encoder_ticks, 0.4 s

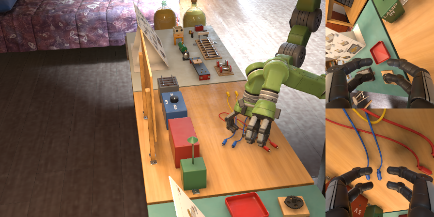R joints -45 1 32 71 137 110 46, 446 123 40, 25 7 -97, -77 62 -15, 28, tips 18 -22 131, 18 22 131, -18 22 131, -18 -22 131. L joints 12 -33 59 91 10 -105 74, 475 380 171, 38 48 -79, -41 -68 -61, 28, tips 18 22 131, 18 -22 131, -18 -22 131, -18 22 131. Torso joints 749. Base. Camera 853 1419 970, -7 -85 -51, -99 12 -5
1537,2056,2409,2860,3608,3304,2569,28,18,-22,131,18,22,131,-18,22,131,-18,-22,131,2180,1677,2724,3082,2161,849,2891,28,18,22,131,18,-22,131,-18,-22,131,-18,22,131,749,0,0,2048

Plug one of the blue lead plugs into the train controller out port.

1579,2209,2348,2677,3654,3362,2507,28,18,-22,131,18,22,131,-18,22,131,-18,-22,131,2179,1675,2724,3084,2161,848,2891,28,18,23,131,18,-23,131,-18,-23,131,-18,23,131,749,0,0,2048
